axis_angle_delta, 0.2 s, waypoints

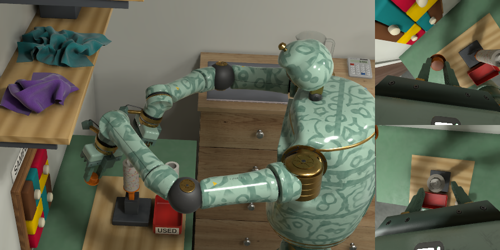R 574 76 264, 32 19 -93, 52 -85 0, 66. L 645 246 295, 35 1 -94, -59 -77 -23, 30. Base. Camera 64 1539 1481, 19 -79 -58, -97 -25 3

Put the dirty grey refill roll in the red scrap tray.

right position: 1.1 1.0 -4.4; gripper: 5.9
left position: 0.0 0.0 0.0; rotation: -0.08 0.96 0.27 0.5; gripper: 0.2
base: 0.0 0.0 0.0
